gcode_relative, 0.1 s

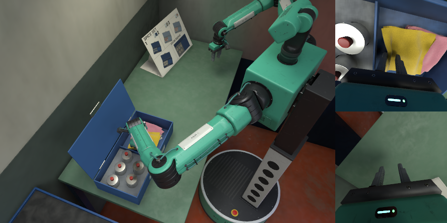R 510 -241 1020, 0 0 -100, 18 98 0, 38. L 466 486 900, 3 -10 -99, 34 -94 10, 24. Base. Camera -140 946 2135, 42 -46 -78, -75 -66 -1

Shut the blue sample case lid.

T2 G91 G1 X0.0 Y0.3 Z-0.1 A0.2 B0.1 C0.0 S23.8
